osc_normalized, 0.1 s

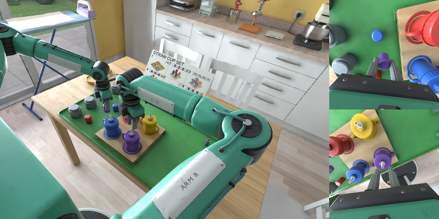R 471 23 189, 0 0 -100, -27 -96 0, 24. L 537 281 88, 0 -1 -100, -34 -94 1, 30. Base. Camera 131 -329 721, 63 39 -67, 60 -80 10

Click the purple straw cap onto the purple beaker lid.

[0.015, -0.132, -0.008, 0.000, 0.000, 0.000, 0.57, -0.022, -0.104, 0.096, 0.000, 0.000, 0.000, 0.70, 0.000, 0.000, 0.000]
